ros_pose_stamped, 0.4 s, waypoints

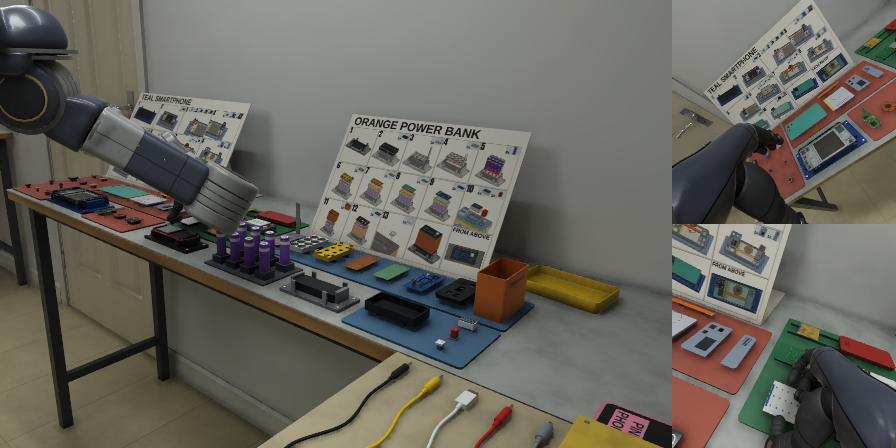R 466 -10 13, 0 39 -92, 100 0 0, 27, tips 16 18 107, 16 75 107, 6 43 74, -10 40 66, -21 39 60. L 268 393 236, 0 0 -100, -100 0 0, 96, tips 15 12 123, 21 -106 124, 4 -106 125, -13 -107 122, -28 -104 102. Base. Camera -256 -1059 385, 74 61 -29, 64 -76 3
right_pose: {position: {x: 0.4663, y: -0.0105, z: 0.0129}, orientation: {x: -0.692, y: -0.694, z: -0.140, w: 0.141}}
right_gripper: {position: 0.0267}
right_thumb: {thumb_x: 0.0164, thumb_y: 0.0175, thumb_z: 0.1066}
right_index: {index_x: 0.0163, index_y: 0.0754, index_z: 0.1072}
right_middle: {middle_x: 0.0064, middle_y: 0.0431, middle_z: 0.0740}
right_ring: {ring_x: -0.0096, ring_y: 0.0402, ring_z: 0.0659}
right_little: {little_x: -0.0213, little_y: 0.0391, little_z: 0.0596}
left_pose: {position: {x: 0.2677, y: 0.3928, z: 0.2360}, orientation: {x: 0.707, y: -0.707, z: 0.000, w: 0.002}}
left_gripper: {position: 0.0960}
left_thumb: {thumb_x: 0.0150, thumb_y: 0.0120, thumb_z: 0.1231}
left_index: {index_x: 0.0211, index_y: -0.1057, index_z: 0.1242}
left_middle: {middle_x: 0.0040, middle_y: -0.1062, middle_z: 0.1253}
left_ring: {ring_x: -0.0125, ring_y: -0.1069, ring_z: 0.1215}
left_little: {little_x: -0.0282, little_y: -0.1044, little_z: 0.1022}
base: {forward: 0.0000, left: 0.0000, turn_left: 0.000}

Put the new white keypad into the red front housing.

right_pose: {position: {x: 0.4662, y: -0.0106, z: 0.0097}, orientation: {x: -0.692, y: -0.694, z: -0.140, w: 0.142}}
right_gripper: {position: 0.0266}
right_thumb: {thumb_x: 0.0162, thumb_y: 0.0185, thumb_z: 0.1066}
right_index: {index_x: 0.0159, index_y: 0.0750, index_z: 0.1081}
right_middle: {middle_x: 0.0064, middle_y: 0.0431, middle_z: 0.0736}
right_ring: {ring_x: -0.0097, ring_y: 0.0405, ring_z: 0.0653}
right_little: {little_x: -0.0210, little_y: 0.0390, little_z: 0.0592}
left_pose: {position: {x: 0.2679, y: 0.3931, z: 0.2358}, orientation: {x: 0.707, y: -0.707, z: 0.000, w: 0.001}}
base: {forward: 0.0001, left: 0.0002, turn_left: 0.000}
